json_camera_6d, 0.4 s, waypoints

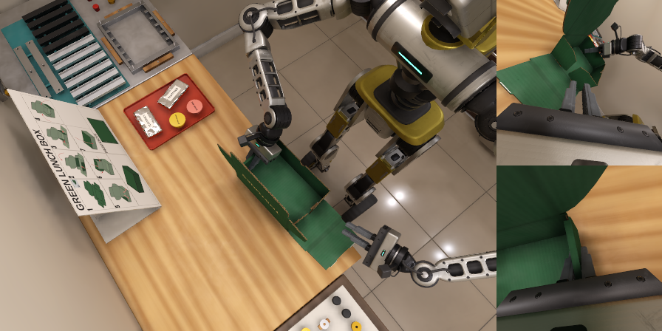R 4 -4 1079, -36 60 71, -66 -71 26, 9. L 277 176 948, -75 -43 50, 34 -90 -27, 13. Base. Camera 1038, 0 -36 -93
{"right": {"position": [0.004, -0.004, 1.079], "rotation": [-0.662, 0.372, -0.650, -0.657, -0.706, 0.265], "gripper": 0.009}, "left": {"position": [0.277, 0.176, 0.948], "rotation": [-0.562, 0.033, -0.826, 0.340, -0.901, -0.268], "gripper": 0.013}, "base": [0.000, 0.000, 0.000]}

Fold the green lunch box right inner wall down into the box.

{"right": {"position": [0.004, -0.004, 1.079], "rotation": [-0.662, 0.372, -0.650, -0.657, -0.706, 0.265], "gripper": 0.000}, "left": {"position": [0.314, 0.199, 0.960], "rotation": [-0.645, 0.274, -0.713, 0.089, -0.900, -0.426], "gripper": 0.000}, "base": [0.000, 0.000, 0.000]}
